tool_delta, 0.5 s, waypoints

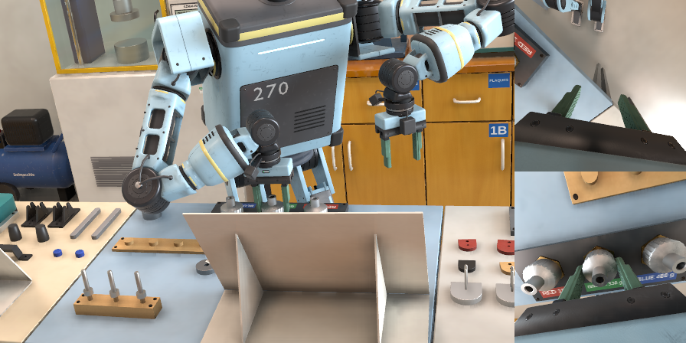R -63 821 1625, 0 100 0, -98 0 22, 55. L 260 752 1672, 0 100 0, 94 0 33, 68. Base. Camera 862, -5 41 91, 99 12 0

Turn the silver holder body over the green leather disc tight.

R501500503499500515515 L499500500 B500500500
